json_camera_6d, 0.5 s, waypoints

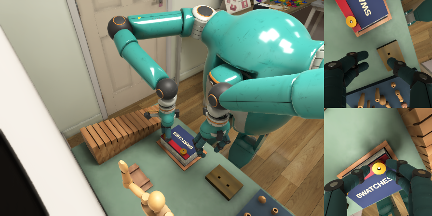R 20 109 814, 1 73 69, -11 -68 72, 28, tips 0 -23 145, 12 22 147, -12 23 147. L 160 142 669, 2 73 68, 99 -13 11, 34, tips 0 26 146, 12 -25 147, -12 -25 146. Base. Camera 1472, -1 -73 -68
{"right": {"position": [0.020, 0.109, 0.814], "rotation": [-0.994, 0.085, -0.070, -0.109, -0.681, 0.725], "gripper": 0.028, "thumb": [0.000, -0.023, 0.145], "index": [0.012, 0.022, 0.147], "middle": [-0.012, 0.023, 0.147]}, "left": {"position": [0.160, 0.142, 0.669], "rotation": [-0.168, -0.668, 0.725, 0.986, -0.130, 0.109], "gripper": 0.034, "thumb": [0.000, 0.026, 0.146], "index": [0.012, -0.025, 0.147], "middle": [-0.012, -0.025, 0.146]}, "base": [0.000, 0.000, 0.000]}

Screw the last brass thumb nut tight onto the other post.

{"right": {"position": [0.021, 0.107, 0.815], "rotation": [-0.375, 0.638, -0.673, -0.927, -0.249, 0.281], "gripper": 0.028, "thumb": [0.000, -0.022, 0.145], "index": [0.012, 0.022, 0.146], "middle": [-0.012, 0.022, 0.147]}, "left": {"position": [0.160, 0.141, 0.669], "rotation": [-0.168, -0.668, 0.725, 0.986, -0.129, 0.109], "gripper": 0.034, "thumb": [0.000, 0.026, 0.146], "index": [0.012, -0.026, 0.147], "middle": [-0.012, -0.025, 0.147]}, "base": [0.000, 0.000, 0.000]}
